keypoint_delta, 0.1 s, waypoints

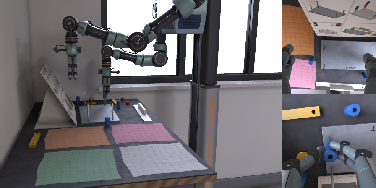R -208 328 1738, -4 100 -2, 22 -2 -98, 12, tips 0 -15 145, 12 10 145, -12 18 146. L -324 185 1402, 0 100 0, -22 0 98, 126, tips 0 75 145, 12 -74 147, -12 -74 147. Base. Camera 426, 0 19 98, 100 -1 0

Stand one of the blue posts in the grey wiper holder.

R500503500503501488498501511t500509497i500496498m500488495 L500500500500500500500500500 B500500500
